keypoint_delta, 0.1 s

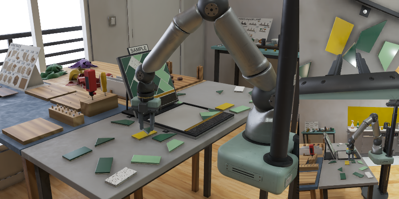R -29 521 1244, -1 100 0, 95 1 -33, 34. Base. Camera 581, -1 31 95, 100 3 0

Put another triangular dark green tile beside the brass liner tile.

R553500527534500492468500509 B500500500
